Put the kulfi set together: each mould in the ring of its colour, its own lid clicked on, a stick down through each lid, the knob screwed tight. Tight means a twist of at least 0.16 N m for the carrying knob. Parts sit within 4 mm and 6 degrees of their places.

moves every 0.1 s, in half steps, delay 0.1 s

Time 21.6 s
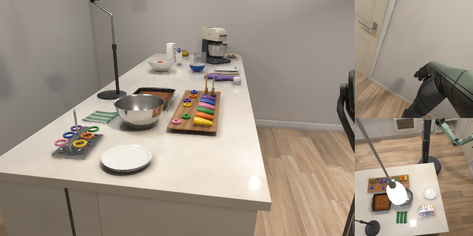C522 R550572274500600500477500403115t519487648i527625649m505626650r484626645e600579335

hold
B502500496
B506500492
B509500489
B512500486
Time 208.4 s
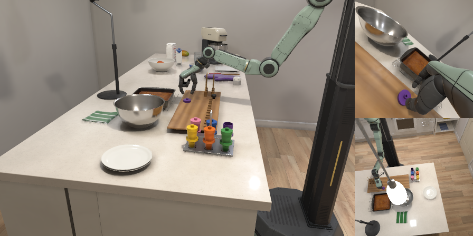C522 R517621653500600500400500507019t519529649i520583650m508552590r486549579e628578629

hold
R500506498
R500514498
R502524498498500500500
R502530500
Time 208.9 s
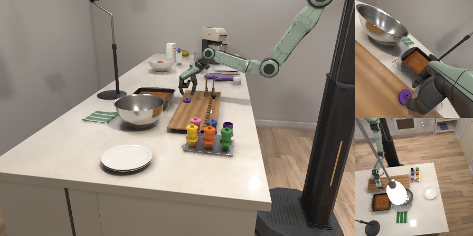C522 R518624653500600500400500507019t519529649i520583650m508552590r486549579e628579629

R502530500
R500526500
R500518500
R500510500
hold
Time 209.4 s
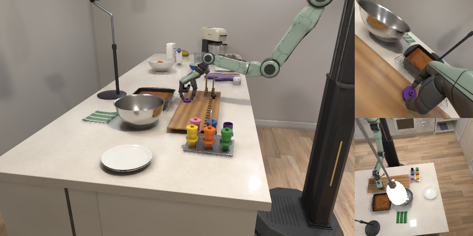C522 R518630653500600500400500507019t519529649i520583650m508552590r486549579e629579629

hold
Rt500502500i500497500
Rt500505500i500494500
Rt500505500i500493500
Rt500505500i501493500
Rt500500499i501493500
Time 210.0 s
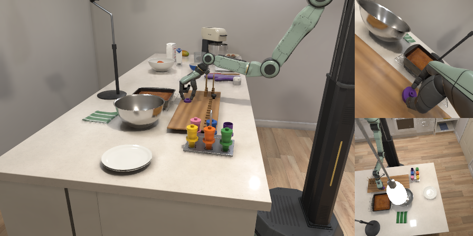C522 R518630653500600500400500507014t519533649i520578651m508552590r486549579e629579628

Ri501492500
R500502500500500500500t500502500i500496499
Rt501508499i501493497m500500499r500500499
Rt501513498i502489496m500500496r500500496
Rt501516496i502486495
